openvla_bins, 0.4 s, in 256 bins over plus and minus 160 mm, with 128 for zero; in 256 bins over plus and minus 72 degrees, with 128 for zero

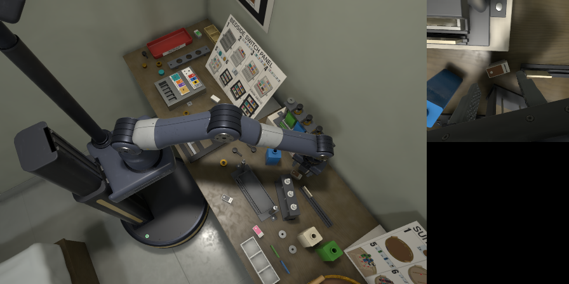R 358 108 1063, 2 41 91, 77 58 -28, 57. Base. Camera 1122, -3 -41 -91

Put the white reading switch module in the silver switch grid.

131 137 144 128 128 127 132 128 128 128
